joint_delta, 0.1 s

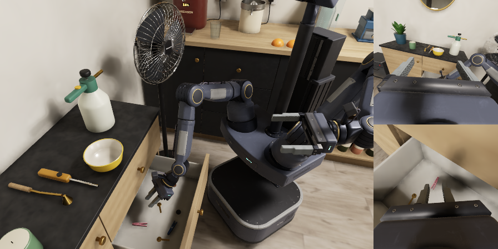R joints -15 76 -2 82 55 -33 128, 648 -48 156, 70 -6 -71, -5 -100 4, 32. L joints 16 -34 -17 124 65 62 82, 336 266 679, 82 -56 -7, -56 -83 5, 110. Torso joints 284. Camera 797 553 1110, -38 -66 -64, -87 50 0

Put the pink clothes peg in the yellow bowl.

R494612494343631474453500 L499501499501501501498500
